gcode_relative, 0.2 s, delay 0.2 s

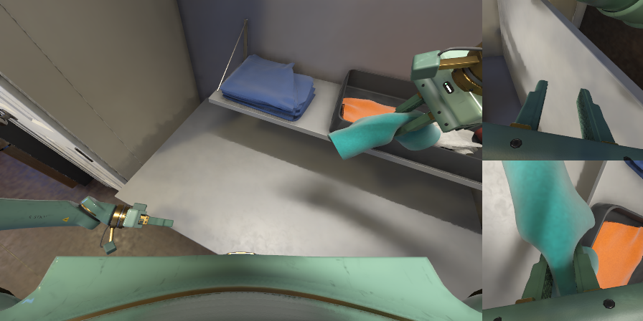R 360 -313 426, 26 3 -96, 95 16 27, 22. L 252 241 84, -1 -86 -51, 22 50 -84, 36. Base. Head 0 56. Camera 104 0 675, 56 0 -83, 0 -100 0

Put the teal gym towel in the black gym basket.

T1 G91 G1 X4.6 Y-9.4 Z1.7 A0.2 B-0.7 C-1.9 S25.2
